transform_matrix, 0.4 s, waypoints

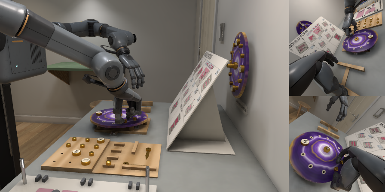R 571 -140 31, 0 -1 -100, 39 92 -1, 16, tips 17 24 108, 26 69 109, 6 44 74, -13 41 66. L 507 156 101, -1 0 -100, -80 60 0, 82, tips 17 3 124, 28 -96 124, 6 -96 125, -17 -96 121. Base. Camera 765 -876 313, -17 95 -25, 98 18 0
right matrix: -0.920 0.391 -0.002 0.571 0.391 0.920 -0.010 -0.140 -0.003 -0.010 -1.000 0.031; gripper: 0.016; thumb: 0.017 0.024 0.108; index: 0.026 0.069 0.109; middle: 0.006 0.044 0.074; ring: -0.013 0.041 0.066
left matrix: -0.604 -0.797 -0.005 0.507 -0.797 0.604 -0.002 0.156 0.005 0.003 -1.000 0.101; gripper: 0.082; thumb: 0.017 0.003 0.124; index: 0.028 -0.096 0.124; middle: 0.006 -0.096 0.125; ring: -0.017 -0.096 0.121
base: 0.000 0.000 0.000

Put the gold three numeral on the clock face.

right matrix: -0.918 0.396 -0.001 0.566 0.396 0.918 -0.011 -0.169 -0.004 -0.010 -1.000 0.051; gripper: 0.015; index: 0.026 0.068 0.109; ring: -0.013 0.041 0.065
left matrix: -0.595 -0.804 -0.004 0.507 -0.804 0.595 -0.005 0.156 0.006 0.001 -1.000 0.101; thumb: 0.017 0.002 0.124
